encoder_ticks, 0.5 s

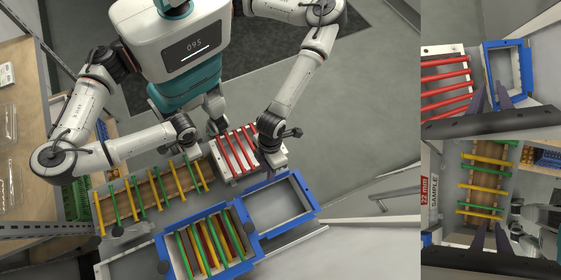R joints 102 44 -114 131 -94 73 6, 322 -159 118, 0 0 -100, -98 17 0, 24. L joints 109 11 -122 89 -89 54 -23, 548 19 146, 33 -7 -94, 92 -20 34, 30. Torso joints 382. Base. Camera 589 -220 912, -33 18 -93, 56 82 -4
3208,2546,751,3542,980,2874,2120,24,3288,2171,661,3064,1036,2664,1781,30,382,0,0,2048

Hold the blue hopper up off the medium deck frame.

3193,2547,741,3542,959,2869,2146,24,3275,2164,656,3055,1023,2654,1787,30,382,0,0,2048
